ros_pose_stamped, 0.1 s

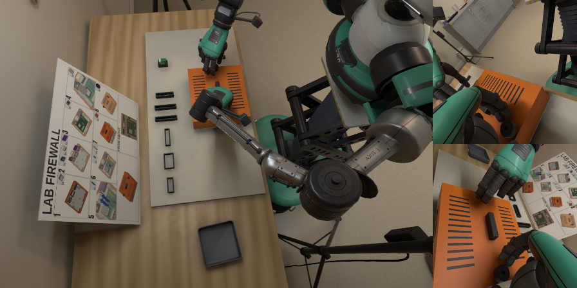R 445 -144 92, 0 0 -100, 62 79 0, 37, tips 15 21 124, 23 73 126, 6 72 125, -10 40 66, -22 39 60. L 446 42 93, 0 0 -100, 50 87 0, 36, tips 15 -21 124, 24 -72 125, 6 -72 126, -10 -40 66, -21 -39 59. Base. Camera 545 455 850, -8 -38 -92, -99 13 4
right_pose: {position: {x: 0.4452, y: -0.1442, z: 0.0920}, orientation: {x: 0.326, y: 0.945, z: -0.001, w: 0.001}}
right_gripper: {position: 0.0365}
right_thumb: {thumb_x: 0.0150, thumb_y: 0.0210, thumb_z: 0.1243}
right_index: {index_x: 0.0235, index_y: 0.0728, index_z: 0.1258}
right_middle: {middle_x: 0.0059, middle_y: 0.0722, middle_z: 0.1250}
right_ring: {ring_x: -0.0099, ring_y: 0.0404, ring_z: 0.0658}
right_little: {little_x: -0.0215, little_y: 0.0389, little_z: 0.0598}
left_pose: {position: {x: 0.4465, y: 0.0421, z: 0.0934}, orientation: {x: -0.259, y: -0.966, z: -0.001, w: 0.001}}
left_gripper: {position: 0.0359}
left_thumb: {thumb_x: 0.0152, thumb_y: -0.0212, thumb_z: 0.1244}
left_index: {index_x: 0.0236, index_y: -0.0719, index_z: 0.1254}
left_middle: {middle_x: 0.0064, middle_y: -0.0723, middle_z: 0.1255}
left_ring: {ring_x: -0.0097, ring_y: -0.0401, ring_z: 0.0658}
left_little: {little_x: -0.0210, little_y: -0.0389, little_z: 0.0593}
base: {forward: 0.0000, left: 0.0000, turn_left: 0.000}

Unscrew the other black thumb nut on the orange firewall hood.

right_pose: {position: {x: 0.4450, y: -0.1436, z: 0.0912}, orientation: {x: 0.481, y: 0.877, z: 0.000, w: 0.000}}
right_gripper: {position: 0.0362}
right_thumb: {thumb_x: 0.0157, thumb_y: 0.0207, thumb_z: 0.1243}
right_index: {index_x: 0.0234, index_y: 0.0731, index_z: 0.1258}
right_middle: {middle_x: 0.0059, middle_y: 0.0716, middle_z: 0.1250}
right_ring: {ring_x: -0.0099, ring_y: 0.0405, ring_z: 0.0653}
right_little: {little_x: -0.0213, little_y: 0.0388, little_z: 0.0599}
left_pose: {position: {x: 0.4465, y: 0.0414, z: 0.0922}, orientation: {x: -0.417, y: -0.909, z: -0.002, w: 0.002}}
left_gripper: {position: 0.0361}
left_thumb: {thumb_x: 0.0151, thumb_y: -0.0214, thumb_z: 0.1244}
left_index: {index_x: 0.0241, index_y: -0.0728, index_z: 0.1255}
left_middle: {middle_x: 0.0064, middle_y: -0.0724, middle_z: 0.1255}
left_ring: {ring_x: -0.0098, ring_y: -0.0401, ring_z: 0.0657}
left_little: {little_x: -0.0208, little_y: -0.0397, little_z: 0.0592}
